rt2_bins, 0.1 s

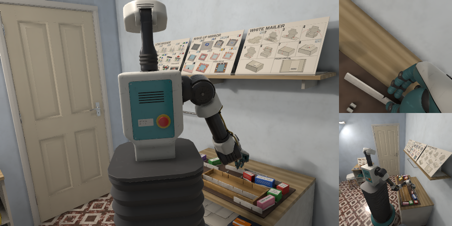R 459 -505 53, 0 0 -100, 63 -77 1, 12, tips 15 33 124, 24 60 126, 6 60 125, -10 40 66, -22 39 60. Base. Camera -870 -6 699, 98 -7 -21, -8 -99 -6

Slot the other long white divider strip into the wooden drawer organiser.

0 128 128 123 128 128 128 223 128 128 128 128 128 128 128 128 128 128 128 128 128 128 128 128 128 128
